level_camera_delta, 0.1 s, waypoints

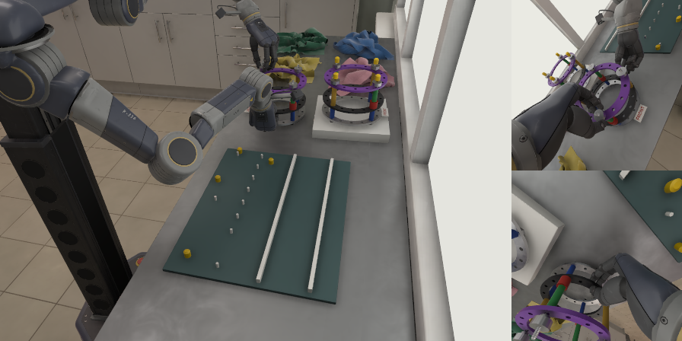R 27 588 1035, 19 30 93, -6 95 -30, 0, tips 15 39 123, 24 53 125, 6 52 126, -10 43 56, -22 42 51. L 1 501 1186, 0 100 0, -69 0 72, 19, tips 15 -29 125, 24 -62 126, 6 -63 126, -10 -42 58, -22 -41 53. Base. Camera 641, -3 62 79, 100 4 0

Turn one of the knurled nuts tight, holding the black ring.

R500500500499501501500t501526488i497489495m498476482r500499500l500500500 L501500500500597500485t499492498i499504499m500504499r500500500l500500500 B500500500
